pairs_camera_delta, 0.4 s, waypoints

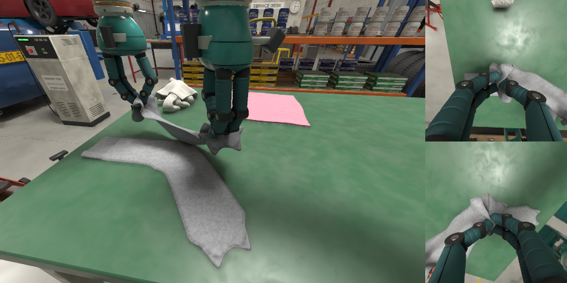R 12 -21 256, 0 83 56, 39 51 -77, 0, tips 0 -14 145, 12 -1 145, -12 -1 145. L -171 -100 371, 0 83 56, 99 9 -12, 0, tips 0 13 145, 12 -1 145, -12 0 146. Base. Head 9 34. Camera 1048, 0 -82 -57

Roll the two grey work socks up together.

R: position x=-8 y=+24 z=+5 rotation rx=+0.0 ry=+0.0 rz=+0.0 thumb thumb_x=+0 thumb_y=+22 thumb_z=-11 index index_x=+0 index_y=-13 index_z=-7 middle middle_x=+0 middle_y=-15 middle_z=-8 | L: position x=-5 y=+25 z=+4 grip=+1 thumb thumb_x=+0 thumb_y=-24 thumb_z=-12 index index_x=+0 index_y=+15 index_z=-8 middle middle_x=+0 middle_y=+16 middle_z=-9 | base forward=+0 left=+0 turn_left=+0.0 | head pan=-0.1 tilt=+0.1
